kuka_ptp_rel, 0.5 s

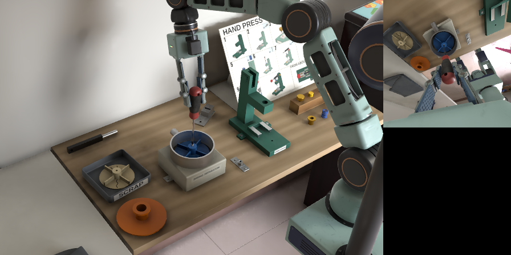R joints 0 38 21 66 -2 96 -150, 512 140 1046, -35 8 -93, -21 -98 -1, 32. Torso joints 310. Base. Camera -466 935 1949, 61 -49 -63, -61 -79 3

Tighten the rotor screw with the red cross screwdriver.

PTP_REL {A1 4.47, A2 -14.88, A3 -7.40, A4 22.74, A5 17.48, A6 -23.12, A7 42.45}
GRIP(0.0)
